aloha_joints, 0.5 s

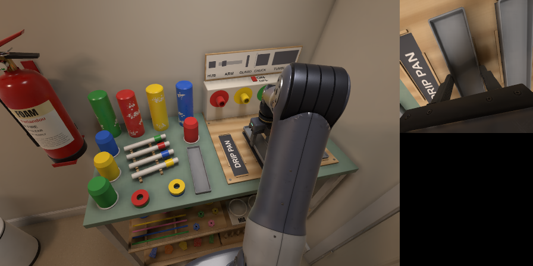R joints 26 40 77 0 62 -27, 509 -223 54, 1 0 -100, 1 -100 0, 57. Torso joints 407. Base. Head -12 44. Camera 22 135 637, 70 -15 -70, -21 -98 0
[0.462, 0.707, 1.340, 0.000, 1.088, -0.474, 0.52, 0.407, 0.000, 0.000, 0.000, -0.210, 0.768]

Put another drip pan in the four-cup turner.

[0.461, 0.709, 1.344, -0.001, 1.080, -0.472, 0.49, 0.407, 0.000, 0.000, 0.001, -0.210, 0.768]
